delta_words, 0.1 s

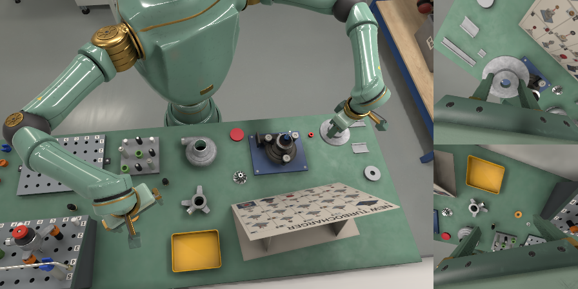R -190 729 136, 0 100 0, -82 0 -58, 110. L 407 810 428, -1 100 1, -81 0 -59, 51. Base. Camera 1014, 1 91 42, 100 -1 0

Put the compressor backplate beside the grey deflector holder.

R right 0 L right 17 down 54 away 1 tipaway 0 close 12 B500500500
